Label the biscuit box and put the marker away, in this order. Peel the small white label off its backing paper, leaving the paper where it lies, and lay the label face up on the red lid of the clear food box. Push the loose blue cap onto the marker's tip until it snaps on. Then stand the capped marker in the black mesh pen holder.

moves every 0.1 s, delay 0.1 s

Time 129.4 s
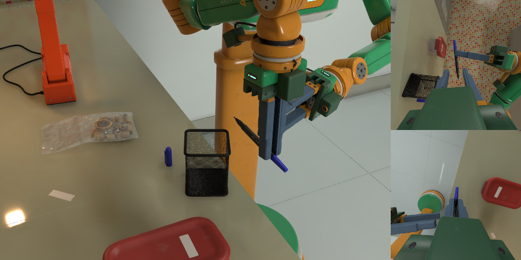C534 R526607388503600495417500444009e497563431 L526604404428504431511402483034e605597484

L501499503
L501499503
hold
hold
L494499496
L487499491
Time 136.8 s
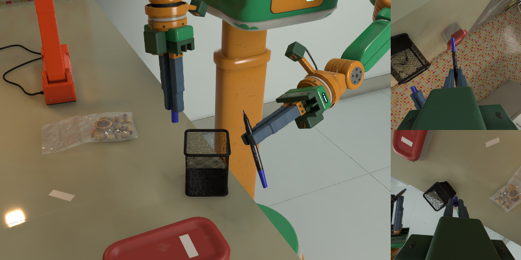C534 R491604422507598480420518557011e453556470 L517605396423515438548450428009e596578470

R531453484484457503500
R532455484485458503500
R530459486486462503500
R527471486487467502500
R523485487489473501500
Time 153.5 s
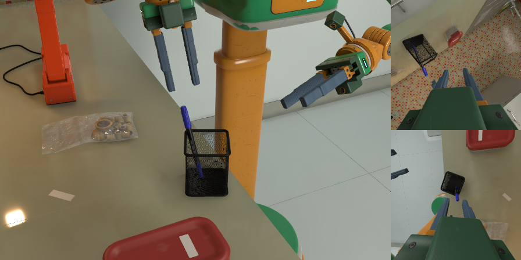C534 R493593423521597484405516474032e455563465 L537598412423516438548450428036e620588485

R499485500498500498500
hold
hold
hold
hold
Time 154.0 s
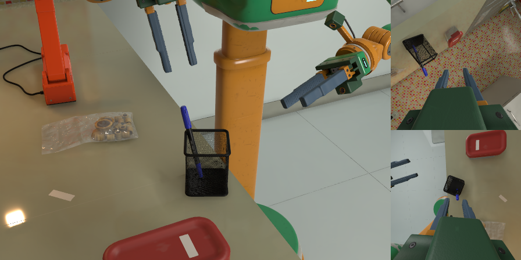C534 R493588422523596482405518473032e455562464 L537598412423516438548450428036e620589485

hold
hold
R501499501
hold
hold
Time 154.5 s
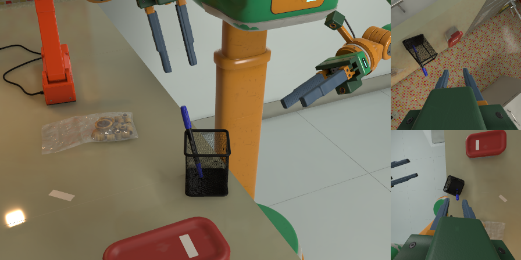C534 R493587422523596482405518473032e455562464 L537598412423516438548450428036e620589485

hold
hold
hold
hold
hold
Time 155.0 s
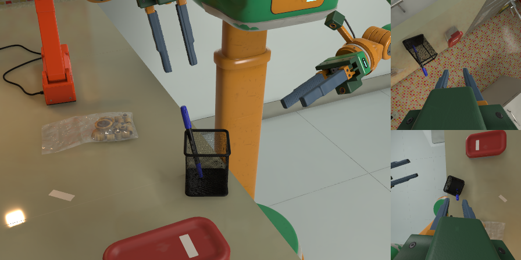C534 R493587422523596482405518473032e455562464 L537598412423516438548450428036e620589485

done
